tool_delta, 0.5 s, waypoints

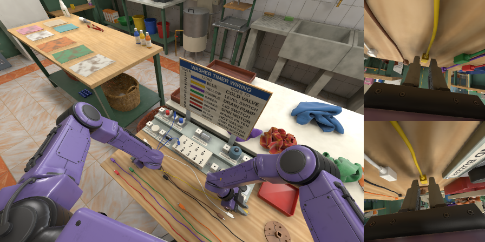R 272 776 152, 66 68 -33, 44 0 90, 21. L -254 776 406, -62 68 40, -54 0 -84, 21. Base. Camera 801, 0 76 65, 100 0 0

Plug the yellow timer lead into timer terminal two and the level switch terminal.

R503500502500500500479 L504500503500500500479 B500500500
